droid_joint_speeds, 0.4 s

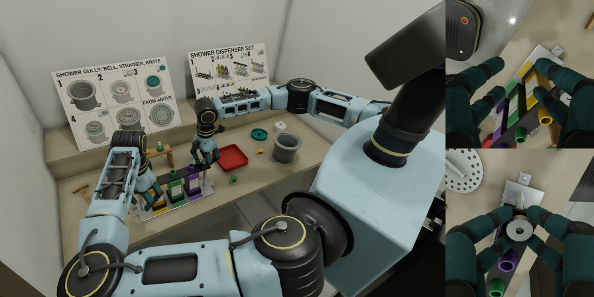R joints 83 9 -94 69 85 -83 -122, 517 1 144, 0 0 -100, -100 -5 0, 14, tips 18 -15 131, 19 15 131, -19 15 131, -19 -15 131. L joints 67 53 -69 98 76 -94 -119, 495 261 170, 0 0 -100, 94 34 0, 31, tips 18 23 131, 19 -24 131, -19 -25 131, -19 24 131. Torso joints 802. Base. Camera 42 425 778, 51 -55 -66, -70 -71 6

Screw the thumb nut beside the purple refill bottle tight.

[-0.01, 0.00, 0.00, -0.01, 0.01, 0.01, -1.15, 0.88, 0.000, 0.000, 0.000, 0.000, 0.000, 0.000, 0.000, 0.000, 0.000, 0.000, 0.000, 0.000, 0.00, 0.00, 0.00, 0.00, 0.00, 0.00, 0.00, 0.72, 0.000, 0.000, 0.000, 0.000, 0.000, 0.000, 0.000, 0.000, 0.000, 0.000, 0.000, 0.000, 0.001, 0.000, 0.000, 0.000]
